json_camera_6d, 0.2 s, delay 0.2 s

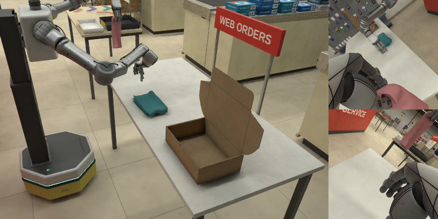R -175 -228 1907, -13 74 66, -47 -63 62, 67, tips 12 9 134, 25 92 135, 7 92 135, -11 94 132. L -373 -701 2175, -3 85 52, -42 -48 77, 5, tips 17 -43 134, 24 -64 135, 6 -64 135, -11 -59 131. Base. Camera 1696, 3 -85 -52
{"right": {"position": [-0.175, -0.228, 1.907], "rotation": [-0.874, 0.229, -0.429, -0.468, -0.633, 0.616], "gripper": 0.067, "thumb": [0.012, 0.009, 0.134], "index": [0.025, 0.092, 0.135], "middle": [0.007, 0.092, 0.135], "ring": [-0.011, 0.094, 0.132]}, "left": {"position": [-0.373, -0.701, 2.175], "rotation": [-0.905, 0.197, -0.377, -0.424, -0.484, 0.765], "gripper": 0.005, "thumb": [0.017, -0.043, 0.134], "index": [0.024, -0.064, 0.135], "middle": [0.006, -0.064, 0.135], "ring": [-0.011, -0.059, 0.131]}, "base": [0.000, 0.000, 0.000]}

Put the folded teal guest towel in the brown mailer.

{"right": {"position": [-0.174, -0.225, 1.905], "rotation": [-0.874, 0.229, -0.429, -0.468, -0.637, 0.613], "gripper": 0.067, "thumb": [0.012, 0.009, 0.134], "index": [0.025, 0.093, 0.135], "middle": [0.007, 0.092, 0.135], "ring": [-0.011, 0.094, 0.132]}, "left": {"position": [-0.372, -0.700, 2.171], "rotation": [-0.905, 0.197, -0.377, -0.424, -0.488, 0.763], "gripper": 0.000, "thumb": [0.019, -0.061, 0.127], "index": [0.023, -0.054, 0.132], "middle": [0.006, -0.058, 0.133], "ring": [-0.011, -0.059, 0.131]}, "base": [-0.002, -0.073, -0.002]}
